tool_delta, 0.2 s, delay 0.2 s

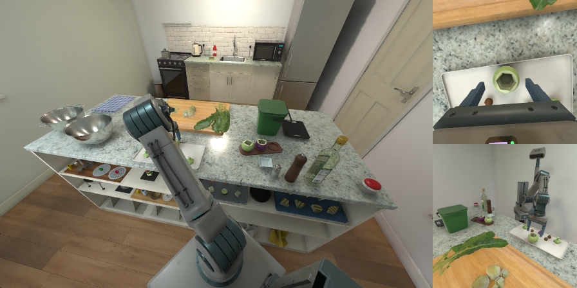R -272 555 682, 4 99 17, 97 0 -23, 90. Base. Head -45 42. Camera 638, 0 67 74, 100 0 0

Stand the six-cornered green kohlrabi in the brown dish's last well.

R498503521499500500500
